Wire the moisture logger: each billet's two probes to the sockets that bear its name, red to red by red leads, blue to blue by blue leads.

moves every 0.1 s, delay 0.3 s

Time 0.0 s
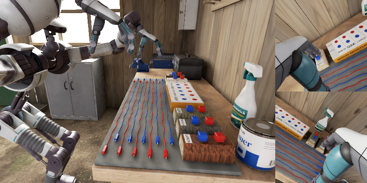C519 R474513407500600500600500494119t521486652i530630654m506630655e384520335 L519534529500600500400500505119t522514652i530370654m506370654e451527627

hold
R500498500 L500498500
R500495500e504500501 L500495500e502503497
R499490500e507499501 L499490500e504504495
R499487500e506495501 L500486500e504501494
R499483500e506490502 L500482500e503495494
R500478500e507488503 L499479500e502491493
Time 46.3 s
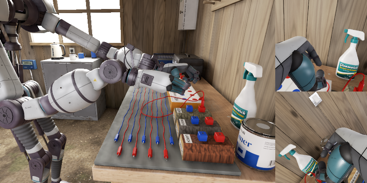C519 R535542393583534545547501412004t524541633i526576635m509554593e375576402 L564559441548571449412537469004t524459633i526424635m509446593e443528551

R476494490498502504500 L494499502514512501500
R476494491498502504500 L495496501514512501500
R475496492498502504500 L495499502514512501500
R475497491498501504500 L495499502514512501500
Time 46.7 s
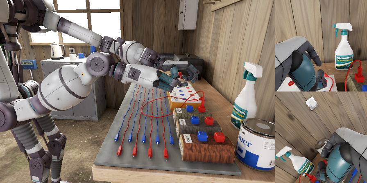C519 R525539389582539541544501410004t524541633i526576635m509554593e369577399 L561558442540581457409541493004t524459633i526424635m509446593e447518556

R476497491499501503500 L495498502514512501500
R476498491499502503500e485502491 L494498501514512502500
R475500491498502504500e484502490 L494499501514512502500
R475500491498502504500e484501491 L495499501514512501500
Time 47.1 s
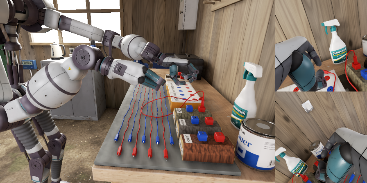C519 R515538385581543539542501409004t524541633i526576635m509554593e363578396 L559558443533589468409540515004t524459633i526424635m509446593e451506559

R475502491498502504500e483501493 L495499501514511501500
R475504492498502504500e483501494 L495500501514511501500
R476507492498502505500e482502494 L495501501514512501500
R477509492498502504500e482502495 L495500500514512501500
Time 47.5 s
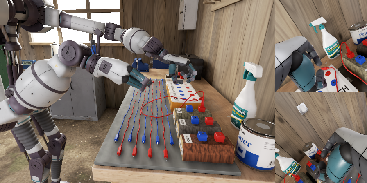C519 R503538381580550534539501408004t524541633i526576635m509554593e356579393 L556558445527595484414532540004t524459633i526424635m509446593e455494558

R479512492498503504500e481502497 L496500500514512501500
R481516493498503504500 L496502501514511501500
R486518495499501503500 L496500500513510501500
R491520497 L496503500512509501500e502484486
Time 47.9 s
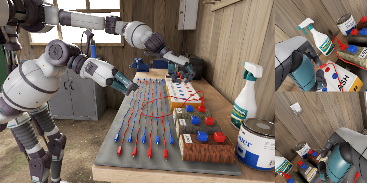C519 R494542377578555530535500406004t524541633i526576635m509554593e347580391 L554559446525597498422522559004t524459633i526424635m509446593e457484554

R496516499500500501500 L498506500508507501500
R499509500 L499504500504504501500
R500505500 L499504501
L500502501
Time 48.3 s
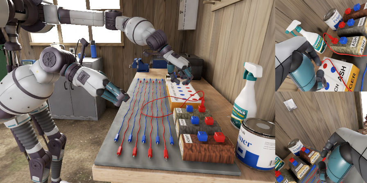C519 R489550376577557528534501406004t524541633i526576635m509554593e341582392 L553560446525596510431510572004t524459633i526424635m509446593e458477549

hold
hold
hold
hold
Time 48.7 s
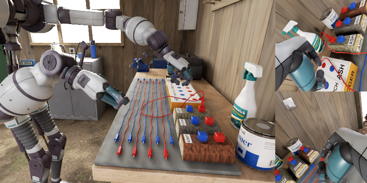C519 R489551376577557528534501406004t524541633i526576635m509554593e340582392 L553561446524596511431509572004t524459633i526424635m509446593e458478548

L499500501
L498500501
hold
hold
hold
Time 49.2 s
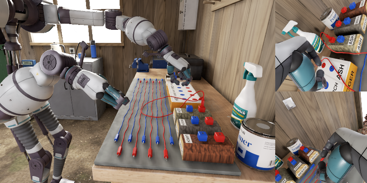C519 R489551376577557528534501406004t524541633i526576635m509554593e340582392 L553561447524596511431509572004t524459633i526424635m509446593e458478549

B504500500
B516500500
B532500500
B545500500
R508506500 B551500501
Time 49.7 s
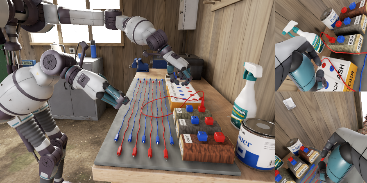C519 R492550375577557528534500406004t524541633i526576635m509554593e343582392 L555559446525596511431510572004t524459633i526424635m509446593e460478549

B548500501
B536500500
B519500500
hold
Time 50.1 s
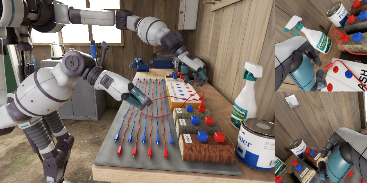C519 R514552374576558529534501406004t524541633i526576635m509554593e363582390 L577562445524597511431509572004t524459633i526424635m509446593e480478547

hold
hold
hold
hold
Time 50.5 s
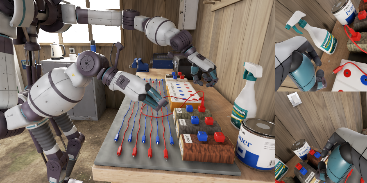C519 R516550374577557528534500406004t524541633i526576635m509554593e368582390 L579560444524596511431509572004t524459633i526424635m509446593e485478547

hold
hold
hold
hold
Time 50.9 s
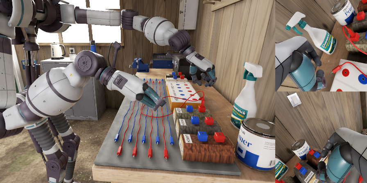C519 R517551374577558529534501406004t524541633i526576635m509554593e368582390 L580561445524596511431509572004t524459633i526424635m509446593e485478547

hold
L500504498500500501500
R501500500 L499508495499500502500
L496515492497500503500
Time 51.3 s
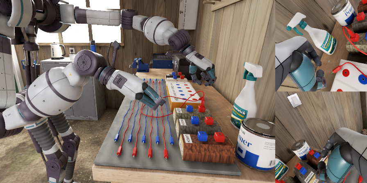C519 R517551374577557528534501406004t524541633i526576635m509554593e367582390 L580561444524596511431509572004t524459633i526424635m509446593e485478547

L494521490496499505500
L494523490496499506500
L497522492497499505500
L498520495e499511492
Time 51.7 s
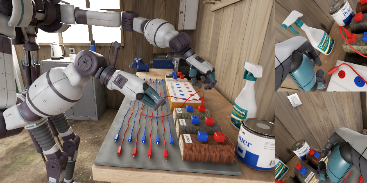C519 R517551374577557528534501406004t524541633i526576635m509554593e368582390 L578568441518598507430508571004t524459633i526424635m509446593e485482544

L499516498e499507495
L499510499e499505497
L499506500e499504498
L500503500e500502499
